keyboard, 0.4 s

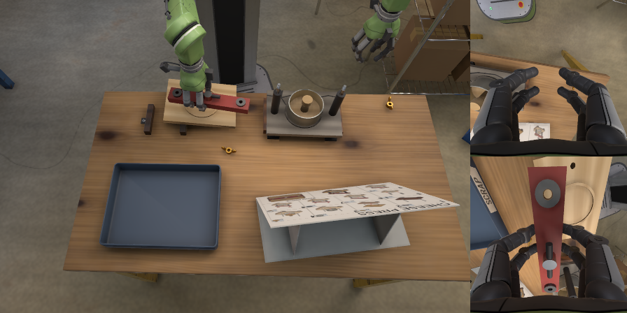R -118 803 565, 2 100 1, 19 -1 98, 33, tips 19 -24 146, 18 25 146, -18 25 146, -18 -24 146. L 402 801 724, 0 100 0, 99 0 13, 32, tips 18 23 147, 18 -24 147, -18 -24 147, -18 24 147. Base. Camera 1790, -2 91 42, 100 2 0

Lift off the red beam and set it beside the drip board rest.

R> a85 f32 s8 e2 x15 L> x1
